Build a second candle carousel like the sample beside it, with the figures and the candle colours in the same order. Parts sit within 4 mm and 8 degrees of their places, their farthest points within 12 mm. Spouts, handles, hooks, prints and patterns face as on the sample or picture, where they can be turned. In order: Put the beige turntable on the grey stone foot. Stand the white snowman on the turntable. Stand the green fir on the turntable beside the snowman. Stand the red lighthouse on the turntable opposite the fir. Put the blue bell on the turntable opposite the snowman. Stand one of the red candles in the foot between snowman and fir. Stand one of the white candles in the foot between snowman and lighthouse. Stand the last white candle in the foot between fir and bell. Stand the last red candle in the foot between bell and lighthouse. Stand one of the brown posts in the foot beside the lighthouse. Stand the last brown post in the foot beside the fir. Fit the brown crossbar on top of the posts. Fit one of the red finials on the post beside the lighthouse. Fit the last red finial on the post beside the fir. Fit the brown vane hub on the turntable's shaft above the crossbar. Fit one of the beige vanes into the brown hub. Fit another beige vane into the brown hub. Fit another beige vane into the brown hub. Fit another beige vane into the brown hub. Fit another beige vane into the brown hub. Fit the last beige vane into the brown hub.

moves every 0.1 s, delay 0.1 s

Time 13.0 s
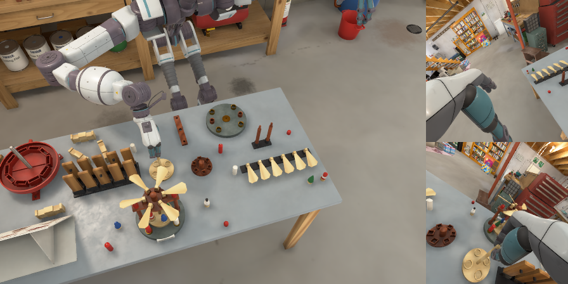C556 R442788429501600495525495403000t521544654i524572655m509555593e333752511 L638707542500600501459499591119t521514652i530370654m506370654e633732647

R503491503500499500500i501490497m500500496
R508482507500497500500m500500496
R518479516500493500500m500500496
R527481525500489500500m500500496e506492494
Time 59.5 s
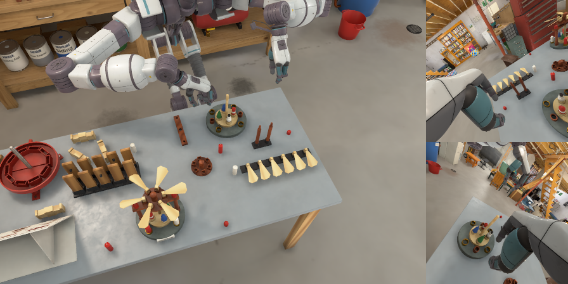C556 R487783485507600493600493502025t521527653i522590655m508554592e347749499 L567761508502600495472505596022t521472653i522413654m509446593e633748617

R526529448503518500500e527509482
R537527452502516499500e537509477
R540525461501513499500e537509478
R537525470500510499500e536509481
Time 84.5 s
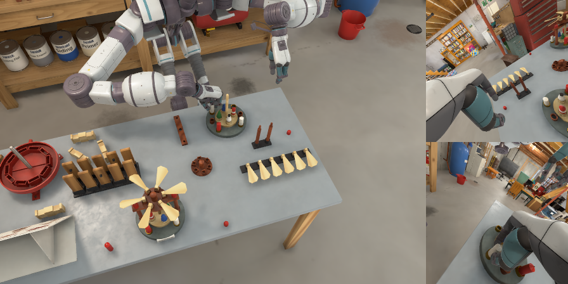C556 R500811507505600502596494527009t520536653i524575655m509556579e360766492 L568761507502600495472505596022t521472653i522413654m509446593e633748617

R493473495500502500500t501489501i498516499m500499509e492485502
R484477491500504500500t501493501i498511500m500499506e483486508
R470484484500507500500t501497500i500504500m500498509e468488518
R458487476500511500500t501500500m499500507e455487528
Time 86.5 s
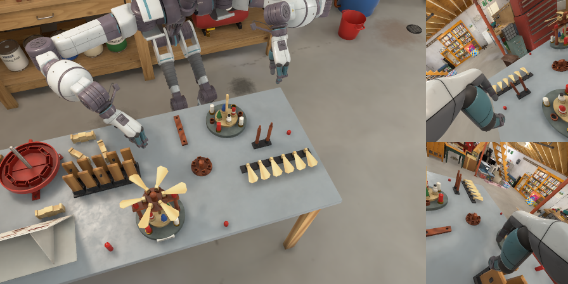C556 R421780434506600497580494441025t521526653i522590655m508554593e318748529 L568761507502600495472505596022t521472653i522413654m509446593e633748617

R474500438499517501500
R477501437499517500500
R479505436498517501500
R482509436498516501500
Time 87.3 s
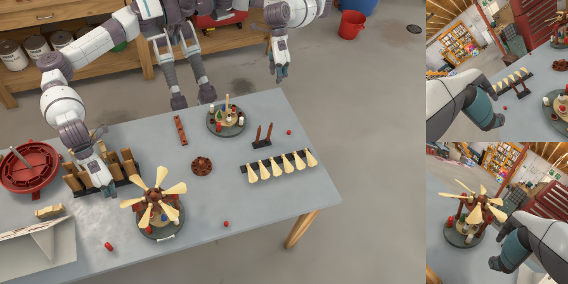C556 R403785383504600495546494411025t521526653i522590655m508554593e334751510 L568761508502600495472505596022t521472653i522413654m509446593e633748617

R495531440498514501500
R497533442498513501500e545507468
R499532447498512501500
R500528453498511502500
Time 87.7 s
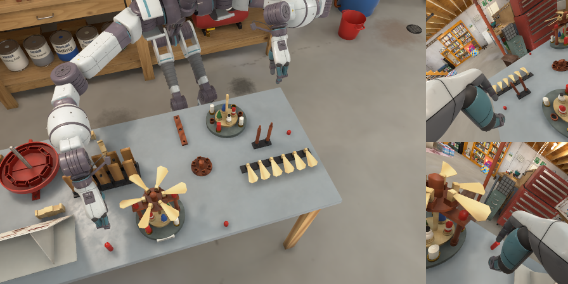C556 R400797359503600495529494404025t521526653i522590655m508554593e351754496 L567761507502600495472505596022t521472653i522413654m509446593e633748617

R501523462498509502500
R502518469498507501500
R502512479498505501500
R503508486499503501500
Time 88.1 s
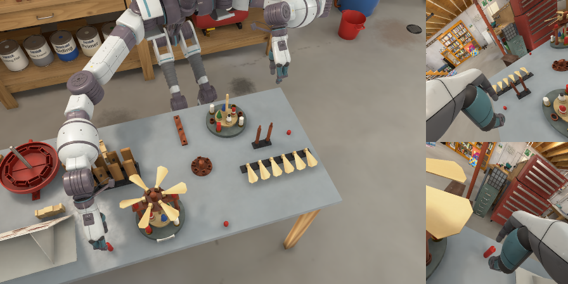C556 R399806345502600494517493402025t521526653i522590655m508554593e369757487 L568761507502600495472505596022t521472653i522413654m509446593e633748617

R503504493
hold
hold
R500500500
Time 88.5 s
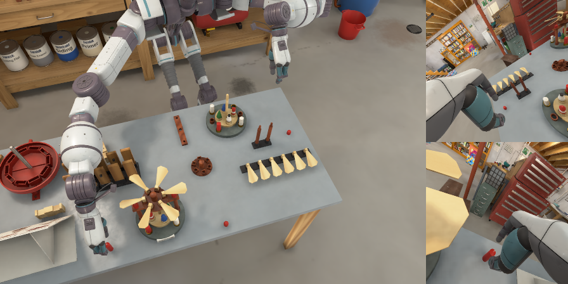C556 R400807343501600493516493401025t521526653i522590655m508554593e375757484 L568761507502600495472505596022t521472653i522413654m509446593e633748617

hold
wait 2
R500505500t500504500i500497500
R499509500t500505500i500495500
R499514500t500505500
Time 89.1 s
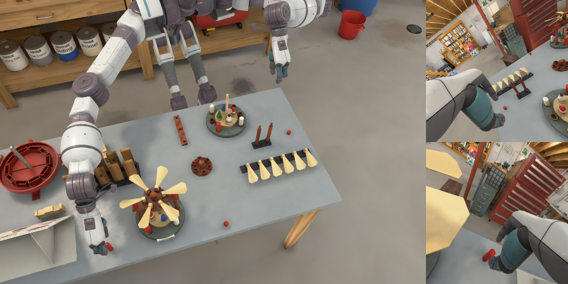C556 R399808343501600493516493401025t521527653i522589655m508554593e375757484 L568761508502600495472505596022t521472653i522413654m509446593e633748617

R499516500t500504500i501495500
R499515500t500504500i501495500
R500512500t500504500i501495500
R500508500t500504500i500495500
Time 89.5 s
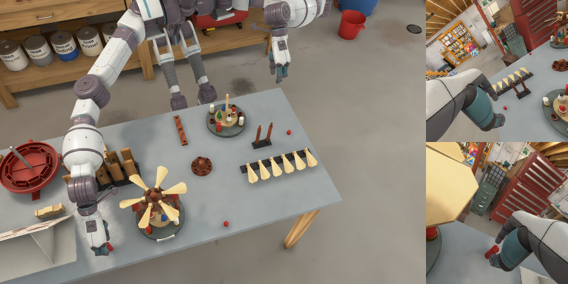C556 R399814343501600493516493401016t522533653i523583655m508554593e375760484 L568761507502600495472505596022t521472653i522413654m509446593e633748617

R500505500t500504500i500495500
Rt499504500i500495500
Rt500504500i501495500
Rt500504500i501495500
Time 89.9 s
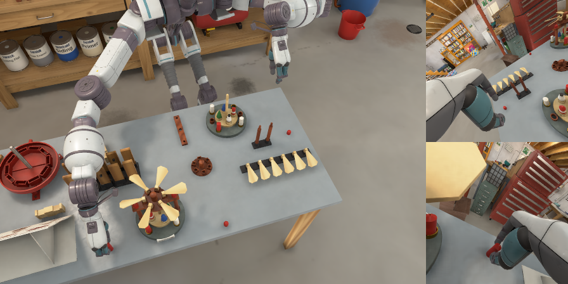C556 R399816343501600493516493401008t522537653i523577655m508554593e375761484 L568761508502600495472505596022t521472653i522413654m509446593e633748617

Rt500501500i500499500
Rt501506498i501494498m500500499
Rt501511496i501489496m500499496
Rt501514495i502486495
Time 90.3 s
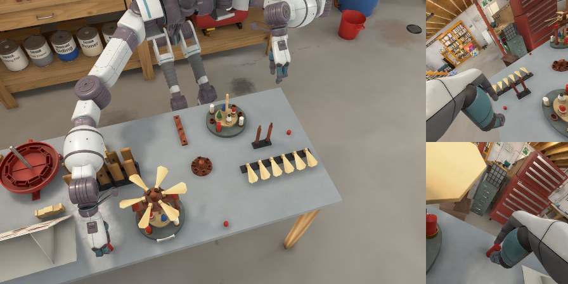C556 R399816343501600493516493401006t521538654i524576655m508554593e375761484 L568761508502600495472505596022t521472653i522413654m509446593e633748617

Rt501514496m500500496
Rm500500496
Ri502488496m500500496
Rm500500496
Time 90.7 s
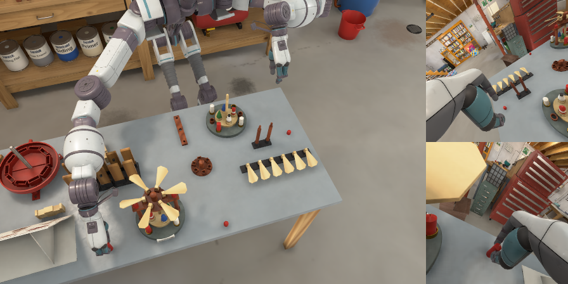C556 R399816343501600493516493401004t521539653i524574654m508554588e375761484 L568761508502600495472505596022t521472653i522413654m509446593e633748617

R501494502m500500496
R501483507
R502472517500498500500t502514496m500500496e469488513
R502466532500496500500e453486520
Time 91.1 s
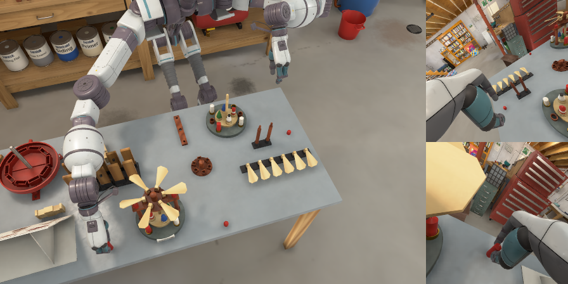C556 R399814343501600493516493401004t521539653i524574654m508554583e373760485 L568762507501600495472505596022t521472653i522413654m509446593e633748617

R504464543500495500500e446487527
R506461549501495500500m500501498e449486529
R508460551501494499500e454486529
R510459551501494499500
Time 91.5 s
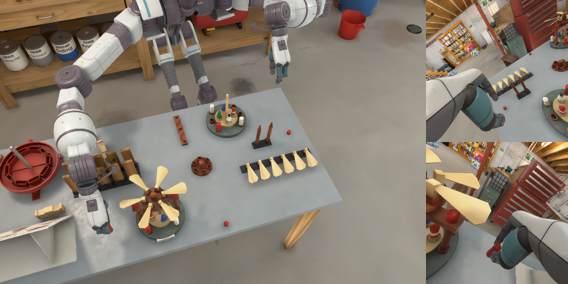C556 R401799359501600492521492403004t521540653i524574654m508554580e353755495 L567761508501600495472505596022t521472653i522413654m509446593e633748617

R511462552501494499500
R513466554502493500500
R514472557502493500500
R516475558502493500500
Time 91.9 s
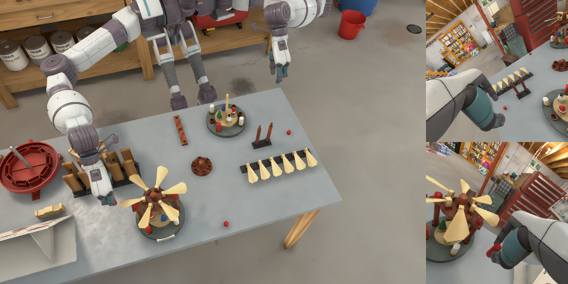C556 R406784380501600492529492405005t521540653i524574654m508555579e338751506 L568761508501600495472505596022t521472653i522413654m509446593e633748617

R518478559502493499500
R521479558502492499500e479491522
R523482558502492499500
R525488559501492500500
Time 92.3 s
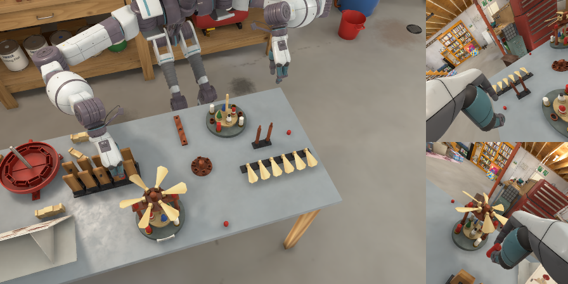C556 R413775403502600492538492408005t521540653i524574654m508555579e328748516 L568761508501600495472505596022t521472653i522413654m509446593e633748617

R528496559501492500500t503514496m500501500
R530501558502492500500
R532502557502491499500
R534503556502491500500
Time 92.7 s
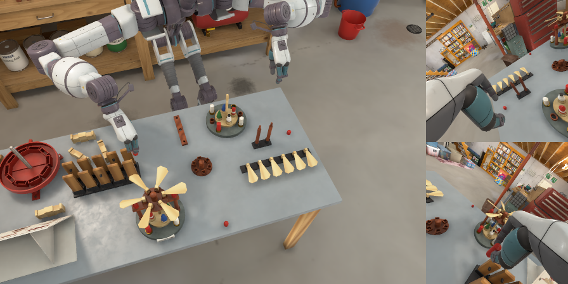C556 R424772427503600492548492412005t521540653i524574654m508556579e322747523 L568761508501600495472505596022t521472653i522413654m509446593e633748617

R536503555501492500500
R538503553501492500500e501498498
R540503552501492499500e505497494
R542503550502491499500e508498489
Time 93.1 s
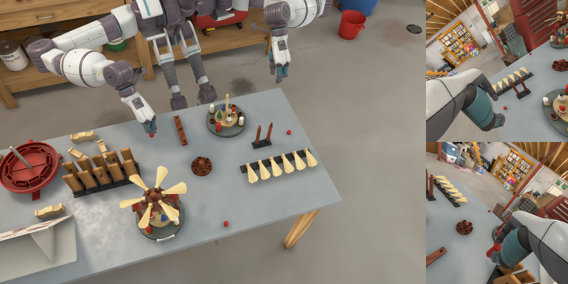C556 R438773449503600493557492418005t521540653i524574654m508556579e321747525 L568761508501600495472505596022t521472653i522413654m509446593e633748617

R544503549502491500500e513501482
R546503547501492500500e520500476
R547503545501492500500e525499472
R548503544501492500500
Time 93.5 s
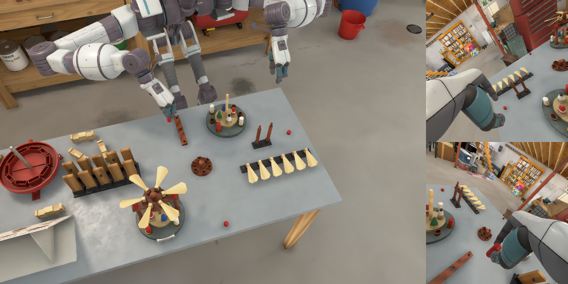C556 R456774469504600494566493425005t521540653i524574654m508556579e326746519 L567761508502600495472505596022t521472653i522413654m509446593e633748617

R549502542501492500500
R551503540500492499500
R553503538500492499500e547498462
R554503537501492500500
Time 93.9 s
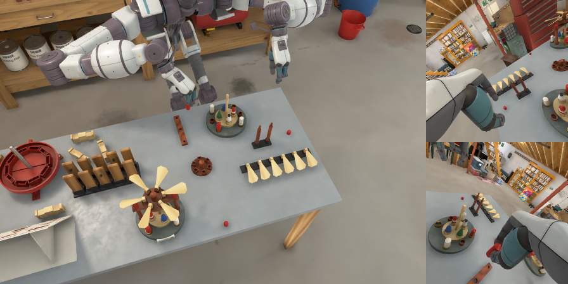C556 R476775486505600495574493433005t521540653i524574654m508556579e340747505 L567761508502600495472505596022t521472653i522413654m509446593e633748617

R554501535501492500500
R554503533501493500500e562499465
R552506530500494499500e560500470
R547510526500494499500e554504476
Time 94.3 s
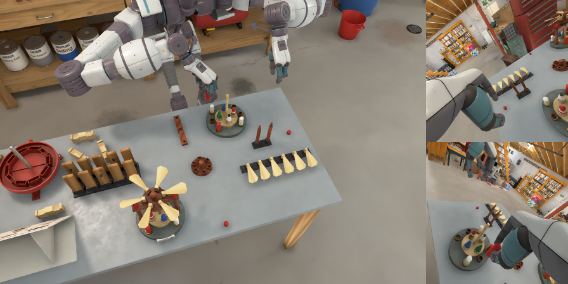C556 R498776500505600496581494441005t521540653i524574654m508556579e363746489 L568761508502600495472505596022t521472653i522413654m509446593e633748617

R541521521500495499500e546512482
R536535517500495500500e539520486
R530545515500496500500e534526491
R525546512500497499500e527529495
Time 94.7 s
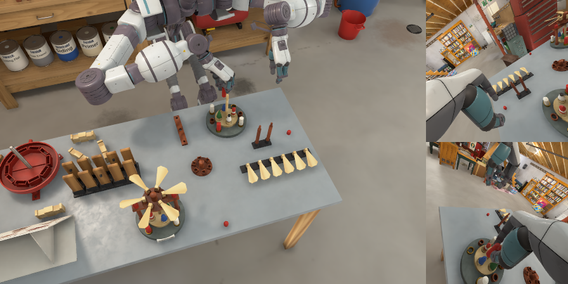C556 R515784510505600497585494447005t521540653i524574654m508556579e384750481 L568761508502600495472505596022t521472653i522413654m509446593e633748617

R521539509500498499500e521526497
R516533507500498499500e516523499
R512524505e510516499
R507517504500499499500
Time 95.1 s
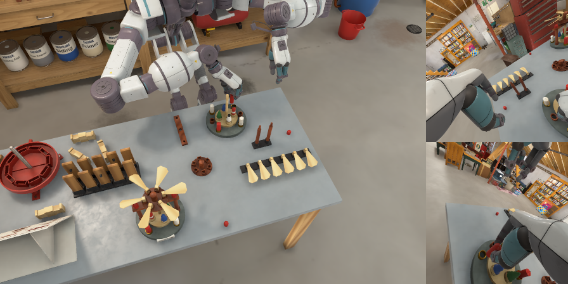C556 R525800514506600497587494451005t521540653i524574654m508556579e394760479 L568761507502600495472505596022t521472653i522413654m509446593e633748617

R504508502
hold
R500501500
hold
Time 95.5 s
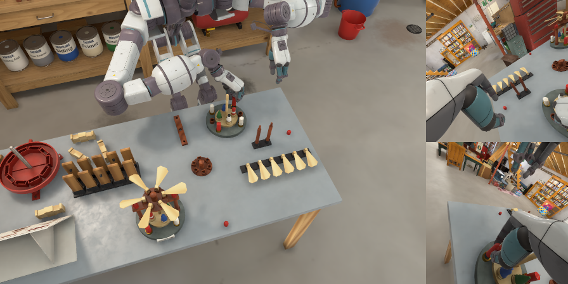C556 R527805515506600497587493451005t521540653i524574654m508556579e395763479 L568761507502600495472505596022t521472653i522413654m509446593e633748617

R500500500
hold
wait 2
R499503500t504520494i503482494
R499505499t504522493i503479493
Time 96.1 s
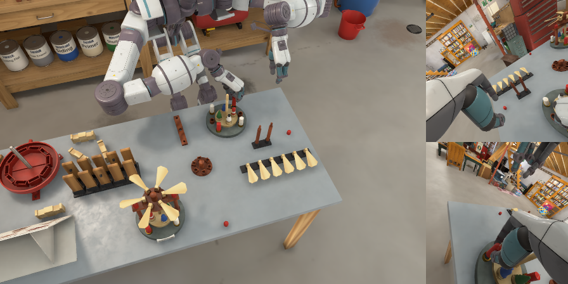C556 R527805515507600497587493451005t521540653i524574654m508556579e395763479 L568761508502600495472505596022t521472653i522413654m509446593e633748617

R499507499t504523493i503479492
R500507500t504522493i504479492
R500508500500500501500
R501509500
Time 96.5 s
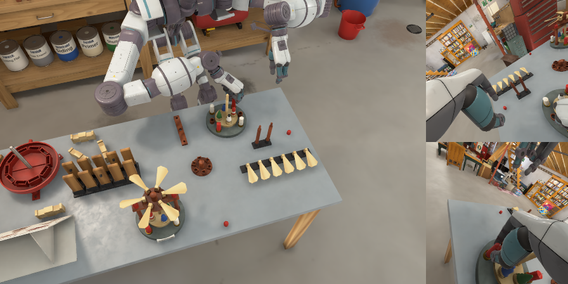C556 R526808515506600497587493451004t522540653i524574655m508556579e395764479 L568761508502600495472505596022t521472653i522413654m509446593e633748617

R501510500500500501500
R500512501
R500512500
R500512500
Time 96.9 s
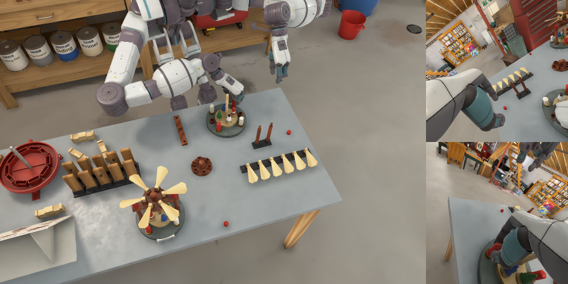C556 R527811515505600497587494451004t522540653i525574655m508556579e395766479 L567761508502600495472505596022t521472653i522413654m509446593e633748617

R500510500
R500509500t503522493i503479492
R500504500
R500500500e501495499
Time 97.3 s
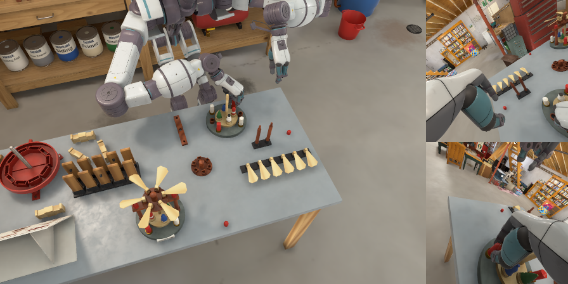C556 R527811515506600497587493451004t521540653i525574654m508556579e395767480 L567761508502600495472505596022t521472653i522413654m509446593e633748617

R500500500
R500500500
hold
hold
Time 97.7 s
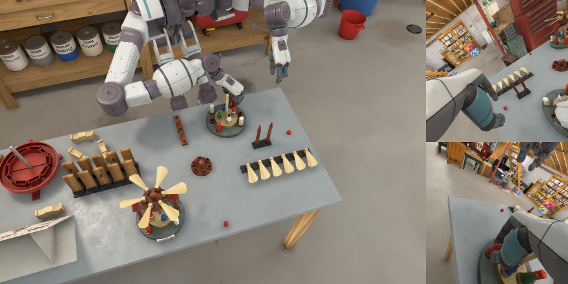C556 R527811514505600497587494451004t521540653i525574654m508556579e395766479 L568761508502600495472505596022t521472653i522413654m509446593e633748617

hold
R500499500t501511497i501489497
Rt500501500i500499500
Rt500499500i500501500
hold
Rt500499499i500500499
R500497500t500499500i500501500
R500487500t500495500i499505500m500500501
R501475499t500493500i498510500m500499506
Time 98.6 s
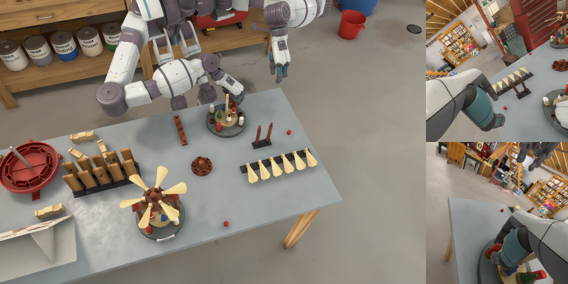C556 R527811514505600497587494451008t521538653i525576655m508556579e395766479 L568761507502600495472505596022t521472653i522413654m509446593e633748617

R505469492i498508500m500498509
R509469482m500498509e503479497
R515470468500499500500i499501500m500500507e503478498
R520471457m500500505e505481498
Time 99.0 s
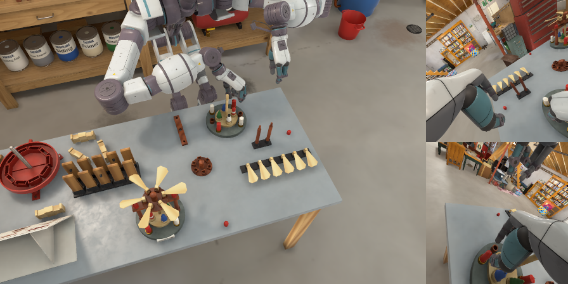C556 R528800511505600497587494451018t521531653i523585655m508554587e397759478 L568761508502600495472505596022t521472653i522413654m509446593e633748617

R524473450500499500500t501500501e510485498
R526475447500499500500m500500502e512488497
R527479445500499499500e513490497
R526484445500499499500e517493498
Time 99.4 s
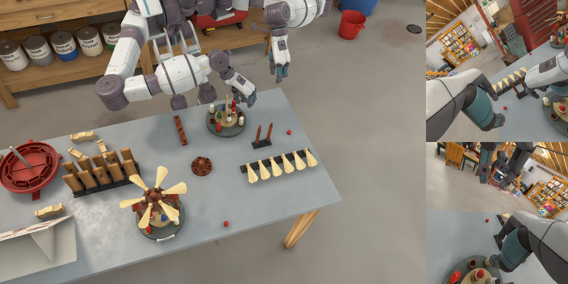C556 R537788492505600497588495453019t521531653i523585655m509554592e400752477 L567761508502600495472505596022t521472653i522413654m509446593e633748617

R524488449e517496498
R522491455499499499500e517497498
R518497464e514500499
R514499471e512500499
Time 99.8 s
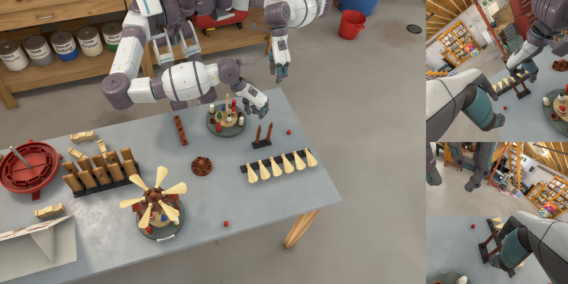C556 R547783472505600498589495454018t521531654i523585655m509554592e407750476 L567762508502600495472505596022t521472653i522413654m509446593e633748617

R509501480
R505503487
R503499493
hold
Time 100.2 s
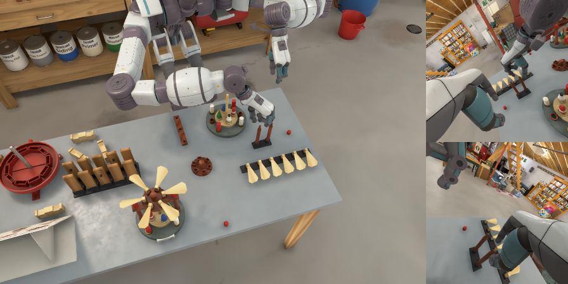C556 R551783462505600497589494454018t521531654i523585655m509554592e411750476 L568761507502600495472505596022t521472653i522413654m509446593e633749617

hold
hold
hold
R499505500t500503500i500498500
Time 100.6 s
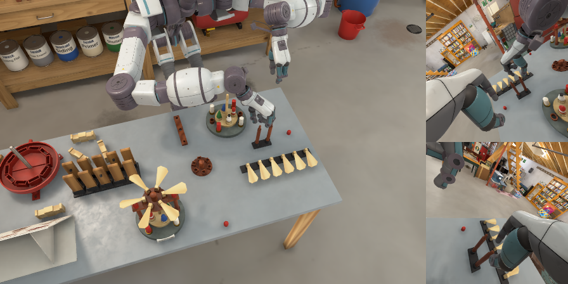C556 R552783462506600497589494454018t521531654i523585655m509554592e411750476 L568761508502600495472505596022t521472653i522413654m509446593e633748617

R499509501t500506500i500495500
R499514501
R499515500t500505500i501495500
R499515500t500505500i501495500
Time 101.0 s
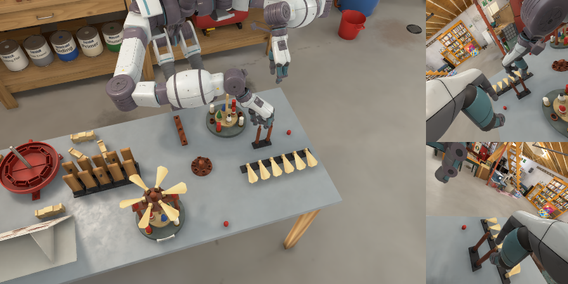C556 R551787462506600497589494454011t522536654i523581655m509554592e411752476 L568761508502600495472505596022t521472653i522413654m509446593e633749617

R500511500t500505500i501495500
R500507501t499505500i500495500
R500504501t499505500i500495500
R500502500t500505500i500495500
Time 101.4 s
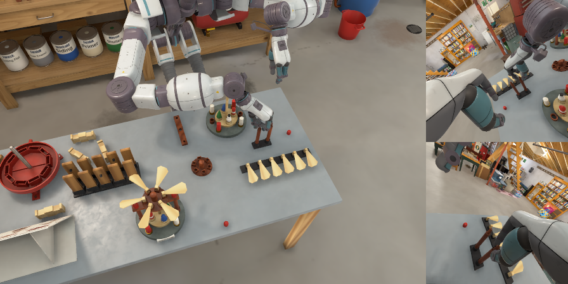C556 R551791462506600497589494454003t521542654i524575655m509554592e410755476 L568761507502600495472505596022t521472653i522413654m509446593e633749617

Rt500506500i500495500
R500501500t500506500i500495500
Rt500503499i500497499
Rt501506497i501493497m500500498
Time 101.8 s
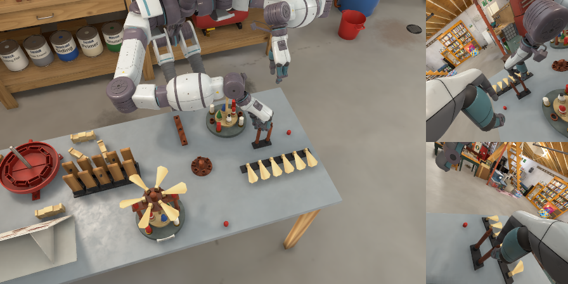C556 R551791462506600497589493454000t521546654i524572656m509554592e410755476 L568761508502600495472505596022t521472653i522413654m509446593e633748617

R500499500t502509496i502490496m500499496
R500491500e500492500
R500481502t501510497m500500496
R501475508m500500496
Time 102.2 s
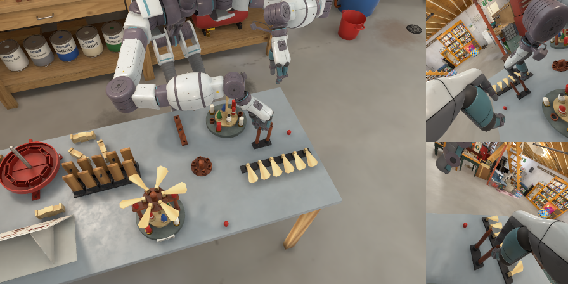C556 R551789462506600497589494454000t521546653i525571655m509553589e410754476 L568761507502600495472505596022t521472653i522413654m509446593e633748617

R501476518m500500496
R500479533
R497484546m500500496e502488500
R489490555500501501500e496489500
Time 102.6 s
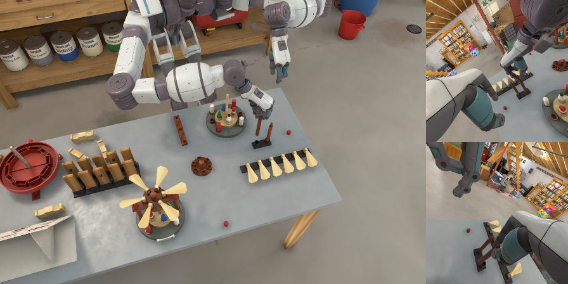C556 R551780471506600497589493454000t521546653i525571655m509553585e411750476 L568761507501600495472505596022t521472653i522413654m509446593e633748617

R481494557t502509497m500500496e490492500
R474499551501501500500e484497501
R472501542m500501498e483498502
R473504531501501501500
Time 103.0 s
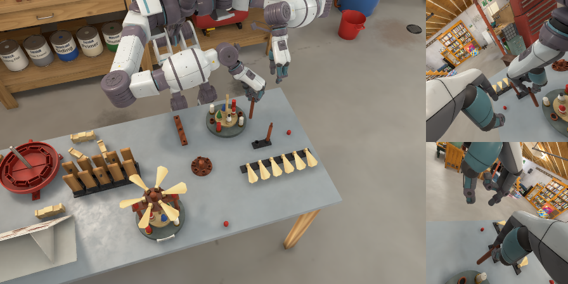C556 R543778493506600496588493453000t521546653i525571655m509554580e408747476 L568761508501600495472505596022t521472653i522413654m509446593e633748617

R476507523
R483507515m500502499
R489505509
hold
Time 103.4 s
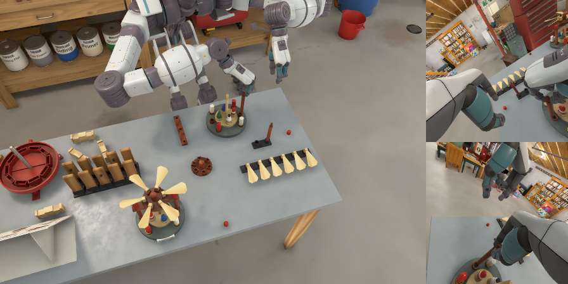C556 R535780502506600497588494452000t521546653i525571655m509555579e401747477 L568761508501600495472505596022t521472653i522413654m509446593e633748617

R499501501
hold
hold
hold
R500504500
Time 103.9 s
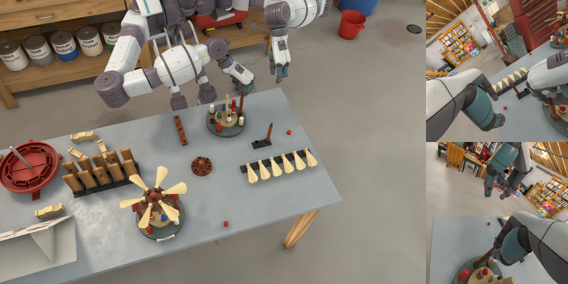C556 R534781502505600497588494452000t521546653i525571655m509556579e400748477 L568761508502600495472505596022t521472653i522413654m509446593e633748617

R501507500
R501506500
hold
R500502500
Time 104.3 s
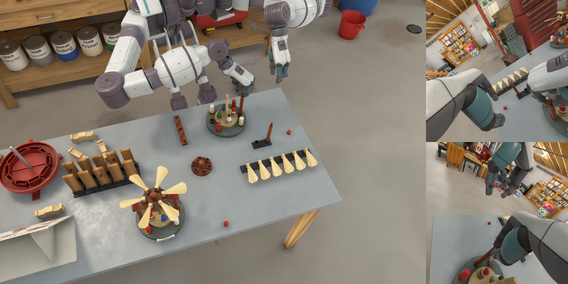C556 R534783502505600497588494452000t521546653i525571655m509556579e401749477 L568761507502600495472505596022t521472653i522413654m509446593e633748617

R500503500
R500505500
R500504500500500499500
R499504501
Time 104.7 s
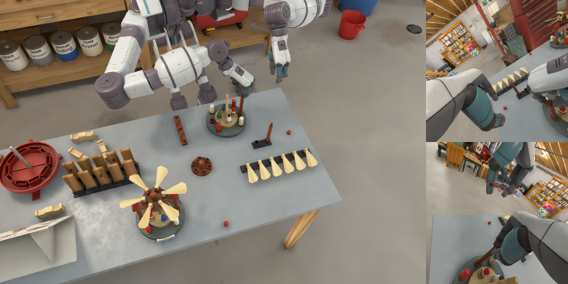C556 R534784503505600497588494452000t521546653i525571655m509556579e400750477 L568761508502600495472505596022t521472653i522413654m509446593e633748617

R498505501499500499500t503509498
R499507501
R499509501
hold
